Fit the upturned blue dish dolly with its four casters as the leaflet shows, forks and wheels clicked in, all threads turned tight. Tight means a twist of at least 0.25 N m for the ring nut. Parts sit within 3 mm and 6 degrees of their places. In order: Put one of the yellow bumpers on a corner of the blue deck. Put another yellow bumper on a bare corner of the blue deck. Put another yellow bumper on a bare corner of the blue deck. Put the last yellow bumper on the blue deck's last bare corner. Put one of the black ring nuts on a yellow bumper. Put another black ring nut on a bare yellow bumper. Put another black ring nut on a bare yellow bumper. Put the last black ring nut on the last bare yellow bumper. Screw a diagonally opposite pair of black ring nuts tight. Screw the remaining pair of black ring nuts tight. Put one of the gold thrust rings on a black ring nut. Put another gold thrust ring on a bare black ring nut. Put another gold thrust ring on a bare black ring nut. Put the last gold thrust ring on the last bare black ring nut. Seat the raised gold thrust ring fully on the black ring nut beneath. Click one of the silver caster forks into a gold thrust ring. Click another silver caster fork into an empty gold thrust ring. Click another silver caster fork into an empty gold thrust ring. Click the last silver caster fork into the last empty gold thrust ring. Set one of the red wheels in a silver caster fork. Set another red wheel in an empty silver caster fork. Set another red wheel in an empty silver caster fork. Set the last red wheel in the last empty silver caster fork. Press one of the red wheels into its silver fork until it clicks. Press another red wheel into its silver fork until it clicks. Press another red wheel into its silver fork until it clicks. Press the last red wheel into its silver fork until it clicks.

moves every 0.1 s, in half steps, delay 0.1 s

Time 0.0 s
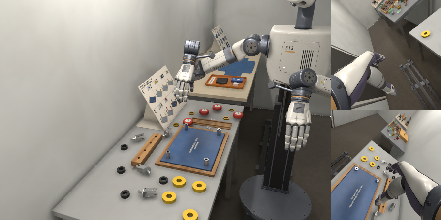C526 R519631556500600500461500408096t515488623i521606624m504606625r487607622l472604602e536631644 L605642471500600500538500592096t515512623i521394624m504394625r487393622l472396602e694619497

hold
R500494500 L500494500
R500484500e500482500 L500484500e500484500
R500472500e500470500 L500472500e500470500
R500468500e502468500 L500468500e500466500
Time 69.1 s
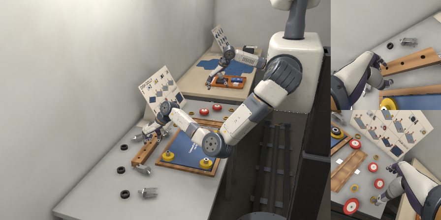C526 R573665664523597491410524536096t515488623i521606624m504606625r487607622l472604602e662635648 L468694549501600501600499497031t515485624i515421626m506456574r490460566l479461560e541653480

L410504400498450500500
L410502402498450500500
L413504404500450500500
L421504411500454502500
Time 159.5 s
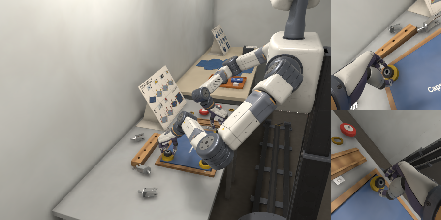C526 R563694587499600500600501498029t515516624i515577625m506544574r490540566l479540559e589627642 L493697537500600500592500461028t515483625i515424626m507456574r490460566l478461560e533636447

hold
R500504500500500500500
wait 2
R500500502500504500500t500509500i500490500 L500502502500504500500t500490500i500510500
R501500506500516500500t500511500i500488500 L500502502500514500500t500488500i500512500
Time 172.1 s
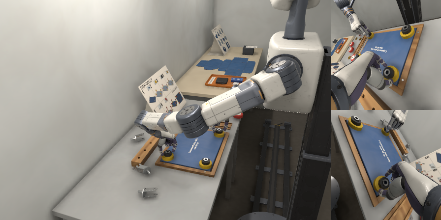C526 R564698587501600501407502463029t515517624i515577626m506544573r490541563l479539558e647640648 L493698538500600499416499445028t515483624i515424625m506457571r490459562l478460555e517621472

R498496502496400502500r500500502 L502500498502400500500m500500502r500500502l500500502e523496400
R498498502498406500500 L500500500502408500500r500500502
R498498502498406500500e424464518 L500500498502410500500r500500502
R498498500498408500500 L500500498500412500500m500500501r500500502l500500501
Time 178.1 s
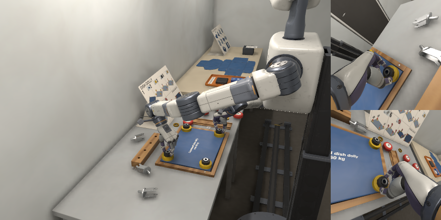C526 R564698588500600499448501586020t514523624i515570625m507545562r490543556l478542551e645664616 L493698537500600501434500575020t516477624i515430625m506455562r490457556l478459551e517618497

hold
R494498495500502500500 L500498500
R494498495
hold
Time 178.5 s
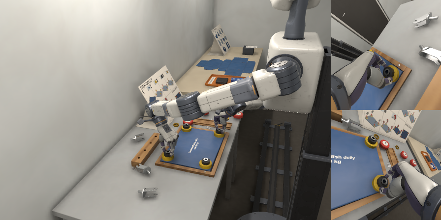C526 R564698588501600500453500588020t515523624i514571625m507545562r490543556l478542551e643666612 L493698538500600500434500575020t516477624i515430625m506455562r490457556l478459551e517618497

Rt505514497i502487497 Lt498486497i502512497
R492498495500498502500t502505499i501495499 Lt500495499i501505499
R490498495t500499500i500501500 L500500502500496502500t500501500i500499500
Rt500497500i500503500 L500500502500460502500t500503500i499497500
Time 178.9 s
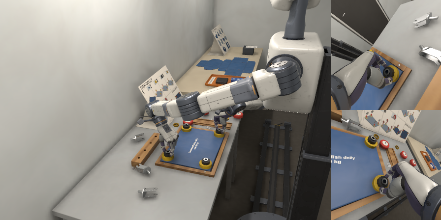C526 R564698587500600500453500588021t514523624i514571625m507545562r490543556l478542551e643666612 L493698538500600500434500575021t516478624i515430625m506455562r490457556l478459551e517618497

R492498497500496502500t501495500i500505500 L500500500500418500500t500505500i500495500
R494498497500462500500t502495500i501505500m500499505r500498503l500499501 L498500498500388500500t500505500i500495500m500501505r500501502l500501501
R496498500502420500500t501496500m500499506r500498506l501498505e522454599 L500502498500380498500m500501506r500502506l501502505e497516435
R500498500502392500500i501501500r500499505l500498504 L500500500500380500500t499502500r500501505l500501504
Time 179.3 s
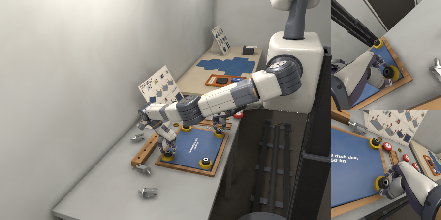C526 R563698587500600500440500580028t515517624i514577625m507545565r490541557l478541551e643665613 L492698538499600500405499531028t516482624i515424625m506455565r490458557l478459551e518620493

R502500502500384500500t500499500m500500506r500500503l501499506 L502500500500378500500t499500500m500500506r500501503l500501503
R502500500498382500500t500501500m500500505r500500502e510398634 L500500500502378500500m500500505r500502504l500500502e509518376
R502498498498380500500t500501500m500499505r500500502l501500504 L500500498502378500500m500501505
R500498498498380500500r500500502l500500502 L498500498502378500500l501500502
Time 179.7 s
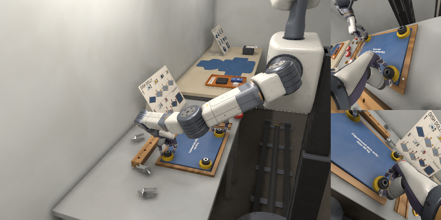C526 R563698587500600501402500518029t515516624i515577625m507544572r490541562l479540557e647651638 L493698538499600499412499453029t515483624i515423625m506456572r490460562l478460556e518624475

R500498498498382500500r500500502 L500500498502380500500r500500502e533504379
R500498500498392502500r500500502l500500501 L502500498502388500500m500500501l501500502
R500498502498400502500r500500502 L502500500502396502500r500499501
R500498502498408500500r500500502 L502502500502406502500r500499501l500500502
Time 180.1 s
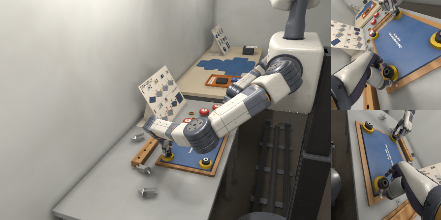C526 R563698587500600501420500440028t515517624i515577625m507543574r490541565l478539559e639628657 L492698537500600499477499403028t515483624i515423625m506457574r490461565l479460558e524624450

R498498502498414500500 L502500500502412502500e523502450
R498498500498418500500e430458517 L504500502502416500500e536530462
R498500500498418500500 L504500502502416500500e547552475
R500498500500416500500 L502500500502414500500
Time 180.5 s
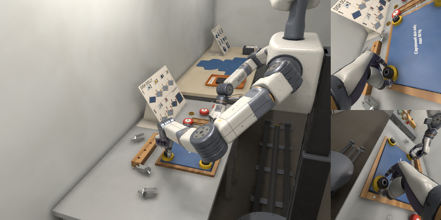C526 R563698587499600501463500407028t515517624i515577625m507543574r490541566l478539559e626620661 L493698538500600499532499405028t515483624i515423625m506457574r490460566l478460559e530628442

R500500498500416500500 L498500500502412500500
R500500498500408500500 L498500500500404500500
R500500500500396498500 L498500502500392502500
R498498500500386498500 L498500502500382502500
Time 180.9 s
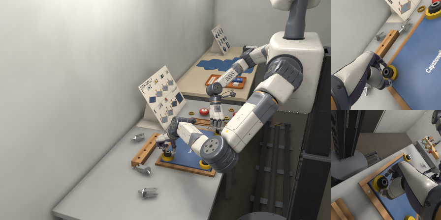C526 R563698587499600500522501402028t515517624i515577625m507543574r490541566l478539559e613621657 L493698538500600500581500442028t515483624i515423625m506457574r490460566l478460559e538640444

R498500500500382500500e398504455 L498500502500378502500
R500500500500384500500 L498500500498378500500
R500500500502384500500 L500502500498376500500e520554619
R500500500502382500500 L502502500498376500500
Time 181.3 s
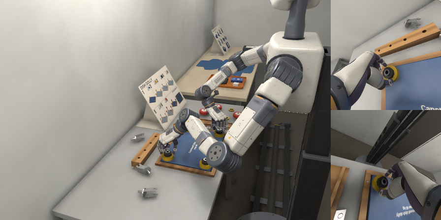C526 R563698587499600499578500437028t515517624i515577625m507543574r490541566l478539559e600622651 L492698538500600501600500507028t515483624i515423625m506457574r490460566l478460559e543651456

R498502500502382500500e411482444 L502500500498378500500
R500500500502382500500 L504500502498406498500
R498500502502382500500 L504502502496448498500
R500500500502384500500e443480452
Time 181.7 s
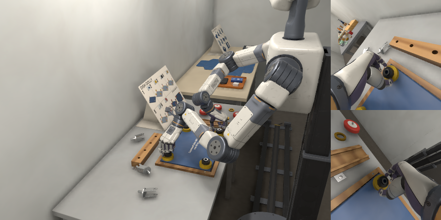C526 R563698587499600500600501510028t515517624i515577625m507543574r490541566l478539559e583619642 L492698538499600501571500570028t515483624i515423625m506457574r490460566l478460559e547657479

R500500498502382500500 L502500500498498500500
R500500498502382500500
R500500500502384500500
R500500500502412500500
